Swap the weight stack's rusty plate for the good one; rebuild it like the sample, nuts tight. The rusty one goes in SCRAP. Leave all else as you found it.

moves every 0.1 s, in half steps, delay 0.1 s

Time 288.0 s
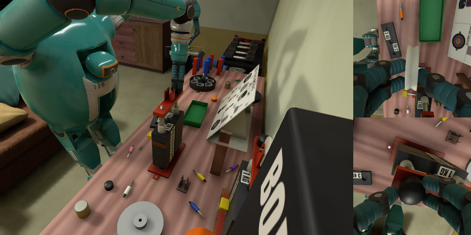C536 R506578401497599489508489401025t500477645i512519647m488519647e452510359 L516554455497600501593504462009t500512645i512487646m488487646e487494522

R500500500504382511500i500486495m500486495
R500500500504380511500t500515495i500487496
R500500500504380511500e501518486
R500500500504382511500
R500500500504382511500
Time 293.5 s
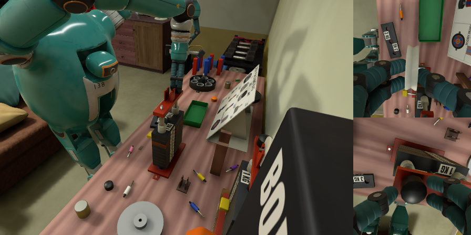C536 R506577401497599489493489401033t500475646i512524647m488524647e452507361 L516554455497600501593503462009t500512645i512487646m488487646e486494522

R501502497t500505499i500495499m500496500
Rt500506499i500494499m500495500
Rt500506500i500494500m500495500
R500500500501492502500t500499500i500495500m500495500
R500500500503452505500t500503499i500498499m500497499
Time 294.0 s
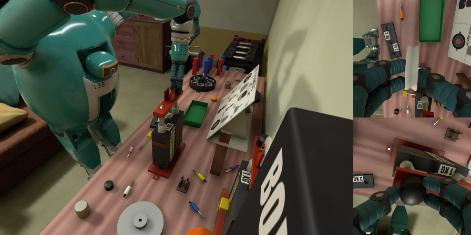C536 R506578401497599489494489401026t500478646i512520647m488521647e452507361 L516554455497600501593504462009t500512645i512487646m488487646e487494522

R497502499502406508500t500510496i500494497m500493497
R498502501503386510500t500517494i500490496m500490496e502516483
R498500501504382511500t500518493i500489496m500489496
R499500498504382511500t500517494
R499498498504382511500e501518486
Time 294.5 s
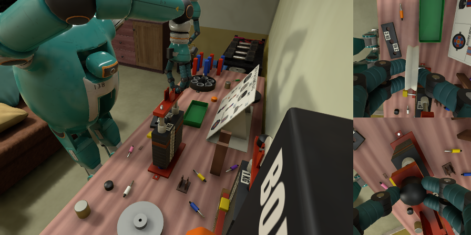C536 R506578401499599490575494434023t500479645i512519646m488520646e452511357 L516554455497600501593504462009t500512645i512487646m488487646e487495522

R501500497504380511500i500490497
R501500497504382511500
R501500497504382511500e503518489
R501500497504382511500
R501500497504382511500
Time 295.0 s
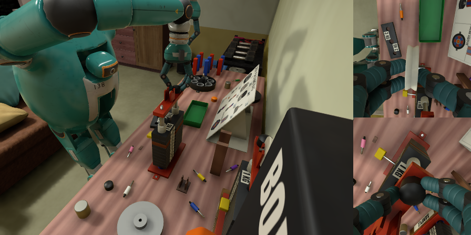C536 R506578401500600493593503537023t500478646i512518645m488519645e453517353 L516554455497600501593504462009t500512645i512487646m488487646e487494522

R502500499504380511500e505518497
R503500498502382512500
R503500498501382511500t500518493i500491498m500491498
R503500498503380510500e506516503
R504500500504382511500
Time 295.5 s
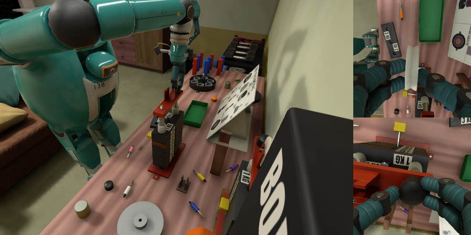C536 R506578401497600495508505600023t500478646i512518646m488518645e454522351 L515554455497600501593504462009t500512645i512487646m488487646e487494522

R504500500501382511500
R504500503501380511500e509510509
R504500503501380511500
R504500503503380510500
R502500503503382510500e505508509
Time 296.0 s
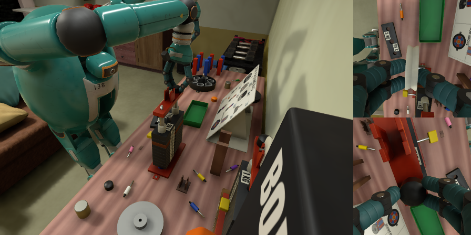C536 R506578400494600493414498551023t500479646i512519646m488519646e456526352 L516555455496600501593504462009t500512645i512487646m488487646e487495522

R500500504503382510500
R500500504503380510500
R500500504503388510500i500488496e503506505
R500500504501430506500
R499500503
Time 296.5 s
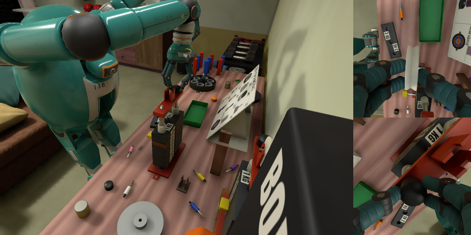C536 R507578401494599490413491451023t500480645i512519647m488520646e457529354 L516554455497600501593504462009t500512645i512487646m488487646e487495522

R499500503500496500500
hold
Rt500512496i500491497m500491498
Rt500504499i500497499m500497499
R499496503500510500500t500499500i500501500m500501500
R498488501500550496500t500498500i500502500m500502500
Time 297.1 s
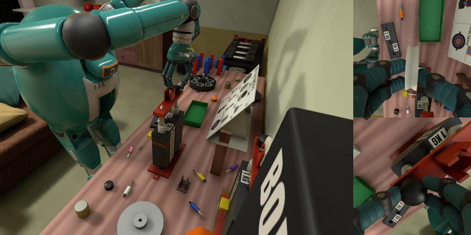C536 R507578401495599490416490447024t500479645i512520647m488521646e457529354 L516554455497600501593504462009t500512645i512487646m488487646e487494522

R498480501497594490500t500497500i500503500m500503500e496482500
R500476500496616489500e494474501
R500480500497620490500t500498500i500503500m500501500e494476501
R501490497497618490500e495484498
R501496497496618489500t500499500e494486494
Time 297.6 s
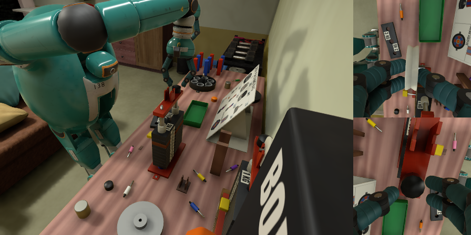C536 R507573401494600493403496524031t500476645i512524647m488524647e456524354 L515554455497600501593504462009t500512645i512487646m488487646e487494522

R499498498496618489500
R497500499497618490500
R497498499497620490500e492482498
R499500498497620490500
R500498500496618489500
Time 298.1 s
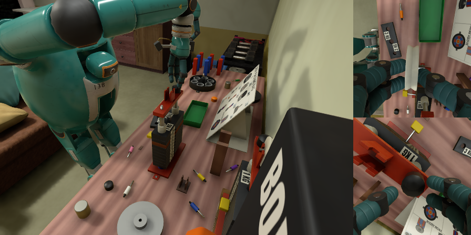C536 R506573401496600494479505598032t500475646i512525647m488524647e454521353 L516554455497600501593504462009t500512645i512487646m488487646e487494522

R498502501497618490500e494480501
R498500501497618490500
R498498501496620489500
R498500501496620489500e495478507
R500500500497618490500
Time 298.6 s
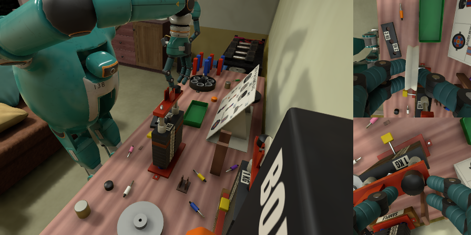C536 R506573401499600493578505562032t500475646i512525647m488524647e453516353 L516554455497600501593504462009t500512645i512487646m488487646e487494522

R500500500497618490500e496476514
R501500502496618489500
R501498502496618489500
R501502502497618490500e496480518
R500510500496618489500
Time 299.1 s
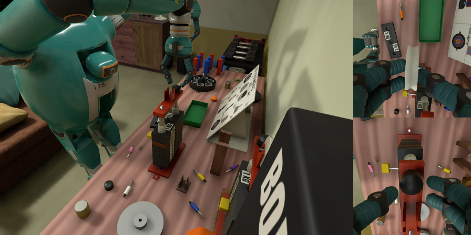C536 R506573401499600491591497458032t500475646i512525647m488524647e451510356 L516554455497600501593504462009t500512645i512487646m488487646e487494522

R501516502496618489500
R500522500497620490500e503488517
R502520499497612490500e501486518
R502512499496568493500
R500502500498524497500m500502500
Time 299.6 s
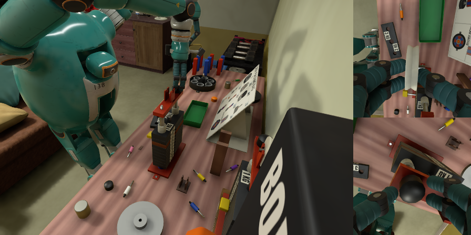C536 R506577401497599489504490401032t500475646i512525647m488523646e451506361 L516555455496600502593504462009t500512645i512487646m488487646e487495522

hold
Rm500501500
Rt500504500i500494499m500496500
Rt500505500m500495500
Rt500505500i500494500m500495500
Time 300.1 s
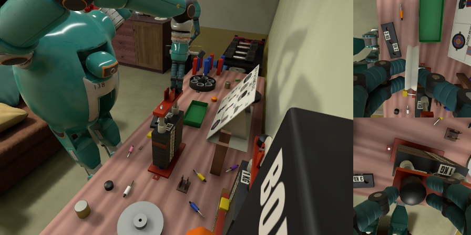C536 R507577401497599489494489401029t500477646i512522647m488523647e451505362 L516554455497600501593504462009t500512645i512487646m488487646e487494522

Rt500500499i500495500m500499500
R499500498501492502500t500504498i500498499m500497499
R497500499503452505500t500511496i500494497m500493497
R498500501504408507500t500514496i500493497m500491497
R498500501503386510500m500492498e502516483
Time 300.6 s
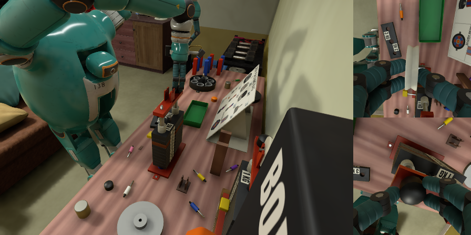C536 R506577401497599490518490402024t500478645i512519646m488520646e451506361 L516554455497600501593504462009t500512645i512487646m488487646e487494522

R497500499503382510500t500512496i500492498
R499500498504380511500
R501500497504382511500m500491498e503520485
R501500497504382511500m500491497
R499500498503382510500t500515494i500491497m500491497
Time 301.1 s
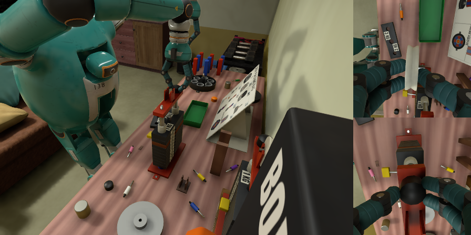C536 R506577401500600491596498472024t500478646i512519646m488520646e452512356 L516554455497600501593504462009t500512645i512487646m488487646e487495522

R502500499503380510500t500516494m500491497e503520489
R502500499504380511500i500491497
R502500499502382512500t500517493m500491497
R502500499502382512500e504518495
R502500499504380511500t500518493
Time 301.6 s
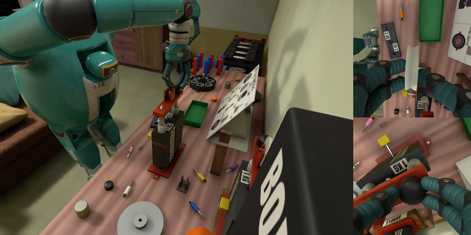C536 R506577401499600494568505574023t500478646i512518645m488519645e453518352 L516554455497600501593504462009t500512645i512487646m488487646e487494522

R503500501504382511500m500492498
R503500501501382511500e507516505
R503500501501382511500
R504500503501380511500
R504500503503380510500e508510509
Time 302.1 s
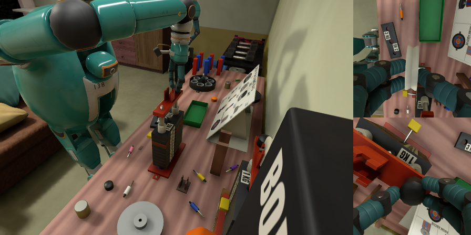C536 R506577400496600495464503593023t500478646i512518646m488519645e455523352 L515554455497600501593504462009t500512645i512487646m488487646e487494522

R504500503503382510500
R503500505503382510500
R503500505503380510500
R501500506503380510500e507506508
R499500507503380510500i500489496m500490497
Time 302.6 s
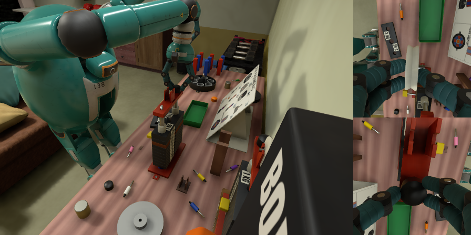C536 R507577400495600493401495509023t500480645i512519646m488520646e456527353 L516554455497600501593504462009t500512645i512487646m488487646e487494522

R498500505503388510500
R498500505501430506500
R497500504499474503500
hold
hold
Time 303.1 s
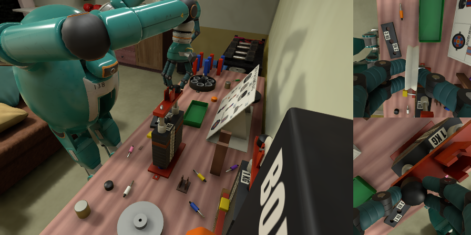C536 R507577401495599491415491447023t500480645i512520646m488521646e457529354 L516554455497600501593504462009t500512645i512487646m488487646e487494522

R497498504t500511496i500491497m500491498
R497496504500508500500t500504499i500497499m500497499
R499488503498548497500t500499500i500501500m500501500e497484504
R498480501498592492500t500498500i500502500m500502500e495474503
R498474501497612490500t500498500i500503500m500502500e494474501
R500478500497616490500t500498500i500503500e494478501
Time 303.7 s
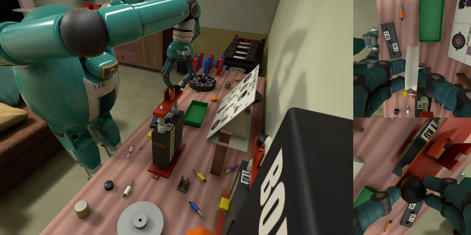C536 R507575401495599492402493479026t500478645i512521647m488522646e457526354 L516554455497600501593504462009t500512645i512487646m488487646e487494522

R499490498495616491500t500498500e495484498
R501494497494616490500t500498500e494484497
R500500500497616490500i500501500m500501500
R498500501497616490500t500499500e493486495
R497500499497616490500
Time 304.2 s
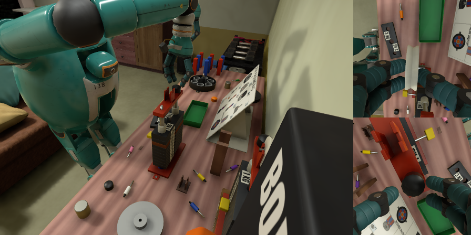C536 R507572401495600494436502577031t500475645i512524647m488524646e455522353 L516554455497600501593504462009t500512645i512487646m488487646e487494522

R499500498496616489500
R499500498497616490500e493480499
R498500501497614490500
R498500501497616490500
R498500501497616490500e494478506
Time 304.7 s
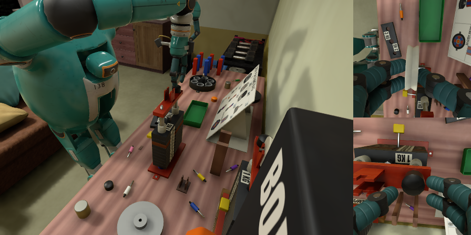C536 R506572401498600494538506592032t500475645i512524647m488524646e453517353 L516554455497600501593504462009t500512645i512487646m488487646e487494522

R500498500496616489500
R500498500496616489500
R501500502497616490500e495478512
R501500502497616490500
R501500502497616490500
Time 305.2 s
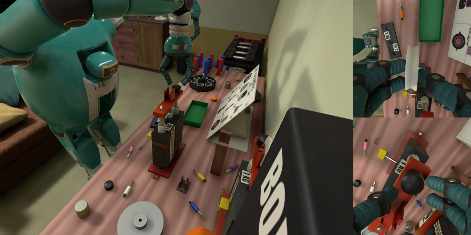C536 R506572401500600492600501510032t500475645i512524647m488524646e452511355 L516554455497600501593504462009t500512645i512487646m488487646e487495522

R500500500497616490500e495478516
R500500500496616489500
R501500502496616489500
R501510502497614490500e497482520
R500516500497614490500e498482522
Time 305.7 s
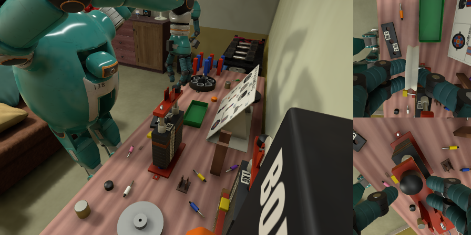C536 R506572401499599490554492417032t500475645i512524647m488524646e451506359 L516554455497600501593504462009t500512645i512487646m488487646e487495522

R500518500496616489500e499486519
R500520500497608490500e500490516
R502514499499568494500
R502504499499524498500
hold
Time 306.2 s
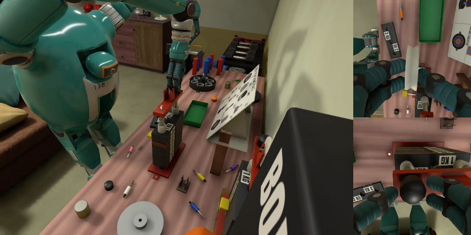C536 R506577401496599490465489407032t500475645i512524647m488524646e450502364 L516554455497600501593504462009t500512645i512487646m488487646e487495522

R500500500500500500500
hold
Rt500504500i500496500m500497500
R497502499t500505500i500495500m500496500
R497504499499500498500t500505500i500495500
Rt500499500i500495500m500496500
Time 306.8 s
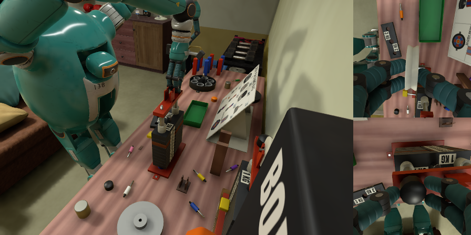C536 R506577401496599490463489408027t500478646i512521647m488522646e450502364 L516554455497600501593504462009t500512645i512487646m488487646e487495522

R500502500498492501500t500503499i500498499m500499500
R500502500501452506500t500510497i500494498m500494499
R498502501503408510500t500516494i500490496m500491497
R497502499503388510500t500517494i500488496m500489496e503518480
R497502499503384510500i500487496m500488496
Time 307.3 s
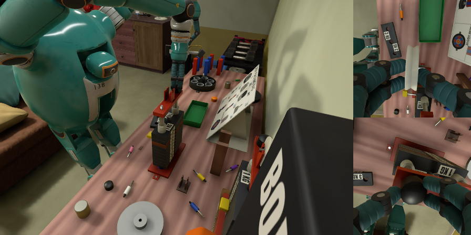C536 R506577401497599489508489401023t500480645i512520646m488521646e451505362 L516554455497600501593504462009t500512645i512487646m488487646e487495522

R499500498504382511500i500488496
R499502498504382511500e504520482
R499502498503384510500
R499500498503384510500
R500500500502384512500e506522485
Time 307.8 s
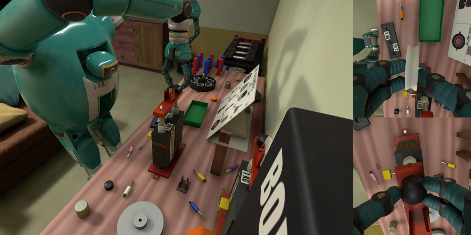C536 R506577401500600491592496462023t500479645i512519646m488520646e451510357 L516554455497600501593504462009t500512645i512487646m488487646e486494522

R502502499502384512500
R502500499504384511500e505520488
R500500500504382511500i500490498m500490497
R500502500502382512500
R502500499502384512500e506518499
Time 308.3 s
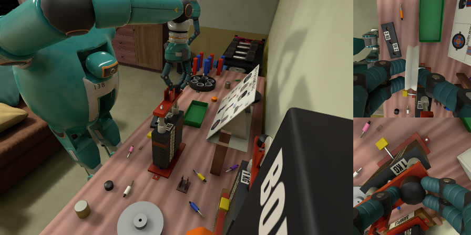C536 R506577401500600494576504564023t500478646i512518645m488519645e452516353 L516554455497600501593504462009t500512645i512487646m488487646e487495522

R502502499502384512500
R501502502501384511500t500518493i500491498m500492498
R501502502501384511500e506516503
R503502501501382511500
R501502502501382511500
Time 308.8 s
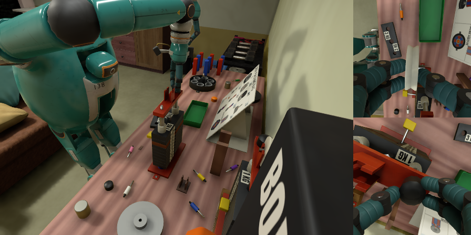C536 R506577401497600495479505598023t500478646i512518646m488518645e454521352 L516554455497600501593504462009t500512645i512487646m488487646e487494522

R502502503501382511500e508514507
R502502503501384511500
R502500503501384511500
R500502504503382510500e505508509
R500502504503384510500
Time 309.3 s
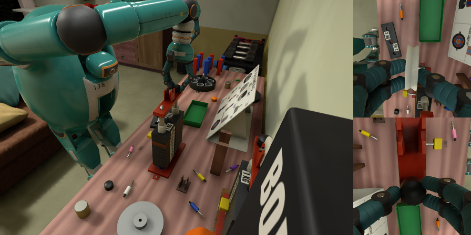C536 R507577401495600492403497526023t500479645i512519647m488519645e456525353 L516554455497600501593504462009t500512645i512487646m488487646e487495522

R499500503503384510500
R499500503501390511500i500488496m500490497
R499496503501430506500
R499494503501476502500
R498494501500496500500
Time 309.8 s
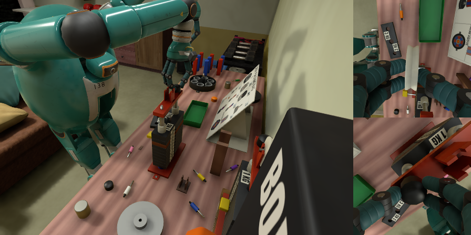C536 R507576401495599490417491445023t500480645i512519647m488520646e457528354 L516554455497600501593504462009t500512645i512487646m488487646e487494522

hold
hold
hold
R500480500500512500500e498482501
R497462499501526497500e494472501
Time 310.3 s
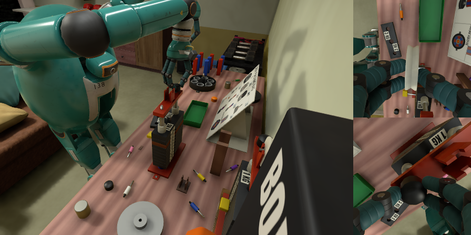C536 R506576401495599490417491445023t500480645i512519647m488520646e457527354 L516554455497600501593504462009t500512645i512487646m488487646e487494522

R492460493500540496500e489474492
R483464486501550493500e483476482
R467482473502554495500e475486459
R448492460502554495500e462488441
R429500446500556496500
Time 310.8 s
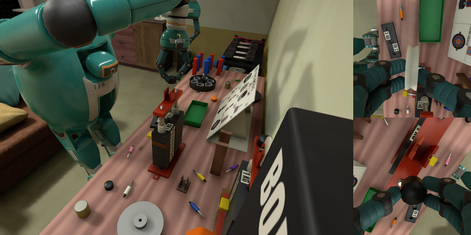C536 R501567397496600493402495483023t500480645i512519647m488520646e453521350 L516554455497600501593504462009t500512645i512487646m488487646e487494522

R417498437500556496500
R412500432503556496500
R411500431503556496500e414490420
R412502432501556497500e407488428
R413508434502556499500e405494436
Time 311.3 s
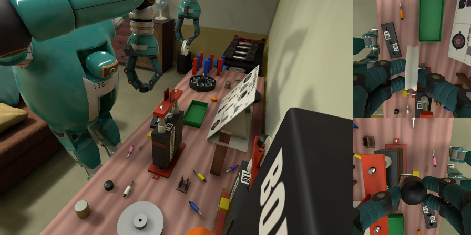C536 R478567379498600495406500535023t500480645i512519647m488520646e434519328 L516554455496600501593504462009t500512645i512487646m488487646e487494522

R421520441502556499500
R431536447502556499500
R449554458501554497500
R462572469502554499500
R476590481502556499500
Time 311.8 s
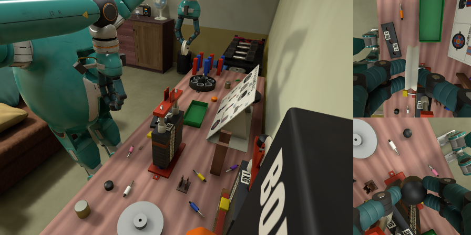C536 R460577365499600497436501577023t500480645i512519647m488520646e410520314 L516554455497600501593504462009t500512645i512487646m488487646e487494522

R487602489502556499500
R495608496502554499500e501538490
R499610498501556497500e510542492
R500610500501556497500e512548493
R498614501503556498500e513556495
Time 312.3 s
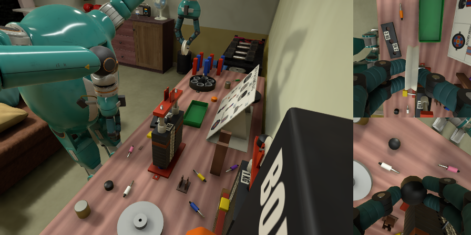C536 R458606363499600500484500599023t500480645i512519647m488520646e408531310 L516554455497600501593504462009t500512645i512487646m488487646e487494522

R500610500503556498500e512558498
R497610499502554499500e513562499
R499608498502554499500e512564500
R500606500503554498500e508566502
R500588500502544499500
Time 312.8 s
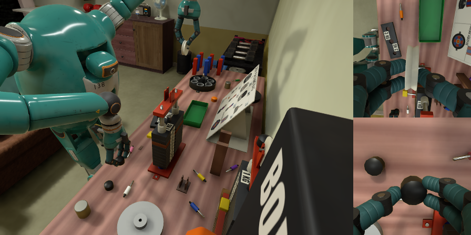C536 R458636363500600503535497594023t500480645i512519647m488520646e412547310 L516554455497600501593504462009t500512645i512487646m488487646e487494522

R500566500502532499500
R500546500502516499500
R499532498
R500516500500500500500
R500506500
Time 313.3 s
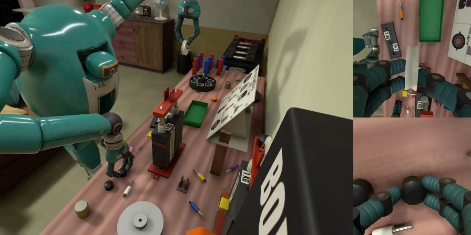C536 R458651363501600504553496585023t500480645i512519646m488520646e413559311 L516554455497600501593504462009t500512645i512487646m488487646e487494522

hold
hold
R500504500
R500506500
hold
R500506500
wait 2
R500504500t500508497i500494498m500495499 L496500481
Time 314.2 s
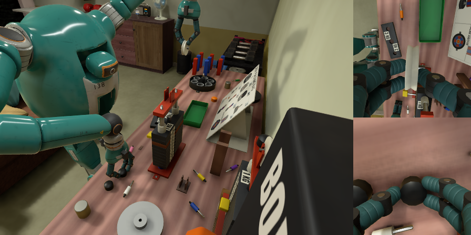C536 R458651363501600504553496585022t500480645i512519646m488520645e413559311 L516554455497600501593504462009t500512645i512487646m488487646e487494522

R500500500t500501500i500499500m500500501 L491500459
Rt500499500i500502500m500502500 L486500430
R500498500t500498500i500503500m500503500 L482500410
R500484500t500497500i500504500m500504500 L479500397
R500464500t500492499i500509500m500509500 L477502394e503486402
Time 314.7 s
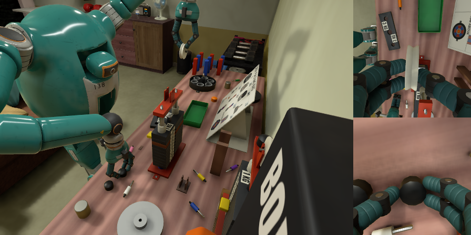C536 R458651363501600504553496585027t500477646i512521646m488521646e413559311 L513555441497600502592504462009t500512645i512487646m488487646e489493510

R500438500t500485499i500517500m500517500 L476502392
R499420498500498500500t500478500i500523500m500523500 L475502390
R498408492500484500500t500475500i500526500m500527500 L476504392
R497402486499468498500t500475500i500527500m500527500 L477504394
R493400479497446499500t500479500i500522500m500521500 L478502395
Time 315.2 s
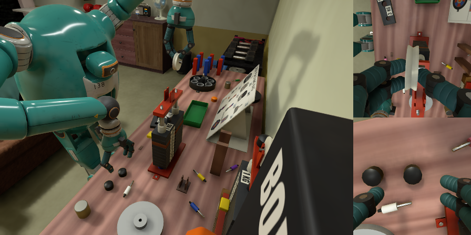C536 R457633362501600504549496587074t500454646i512544647m488545646e409548309 L507555412497600502593504462009t500512645i512487646m488487646e489492483

R490404474497430499500i500516500m500515500 L478502403
R491404471497424499500t500490500 L481504421497500499500
R490404469497424499500t500493500 L487508443
R490404469498422501500t500497500e455448502 L495512466
R490404469498422501500 L498516485
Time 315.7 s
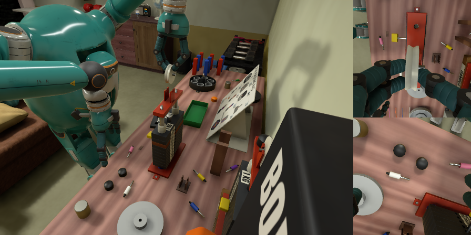C536 R455606355502600502489498599122t500430646i512569647m488569647e398532307 L501556388497600501593503462009t500512645i512487646m488487646e485498460

R491404468497422499500 L500514496
R490406469497422499500
R491410471497424502500
R492418473497426502500
R495436480498438501500
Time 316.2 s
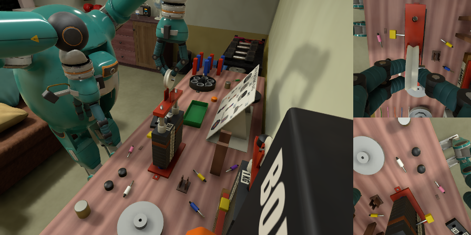C536 R452580347501600500426501567123t500430646i512569647m488569647e387523309 L501559386497600501593503462009t500512645i512487646m488487646e485499458

R497458486498456501500
R498478492498476501500
hold
hold
R500502500500500500500
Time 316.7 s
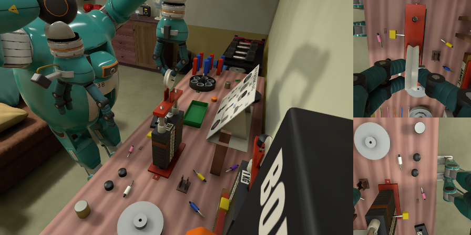C536 R451570344501600499407501538123t500430646i512569647m488569647e385521309 L501559386497600501593503462009t500512645i512487646m488487646e485499458

hold
hold
L500506500
L501512502
L501518502
L500520500
